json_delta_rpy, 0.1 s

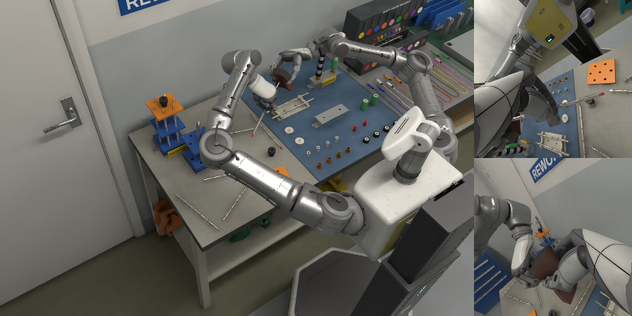R 630 20 299, -42 74 -52, 87 49 1, 36, tips 13 20 135, 25 73 136, 7 71 136, -11 78 132. L 601 100 214, 14 -24 -96, 87 50 0, 0, tips 18 -43 123, 20 -59 124, 7 -48 68, -11 -47 60. Base. Camera -315 826 1362, 52 -34 -78, -54 -84 1

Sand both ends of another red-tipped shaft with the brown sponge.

{"right": {"position": {"x": 11.3, "y": 6.2, "z": 0.4}, "grip": 0.20}, "left": {"position": {"x": 0.5, "y": 0.2, "z": -0.4}}}
